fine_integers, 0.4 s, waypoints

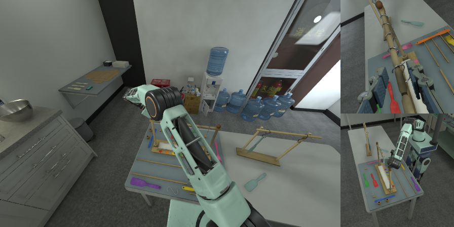R 489 227 1089, 2 -83 -56, -99 7 -13, 37. Base. Camera 3 149 1600, 73 13 -67, 17 -98 0
48945,22680,108927,15447,-17673,9490,3690,0,0,0

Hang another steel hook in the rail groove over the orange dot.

45154,25109,112635,15873,-18413,8895,3391,1,-4,-1
